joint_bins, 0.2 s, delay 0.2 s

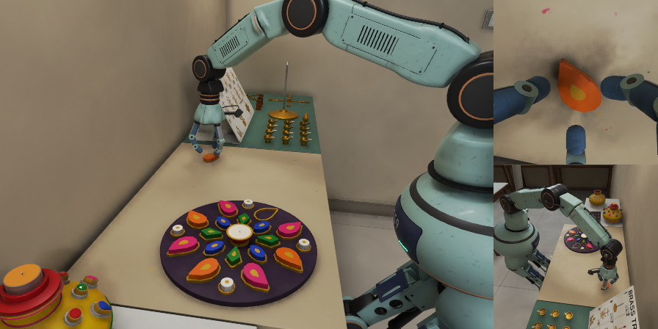R joints 29 58 57 6 57 -109, 551 -324 800, 0 1 -100, 23 97 1, 48, tips 0 -32 147, 28 16 147, -28 16 146. Torso joints 249. Base. Camera 330 641 1209, 10 -90 -43, -99 -12 3

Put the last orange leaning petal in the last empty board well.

128 131 127 128 126 128 86 128 128 128 128 128 128 128 128 128 128 128 128 128
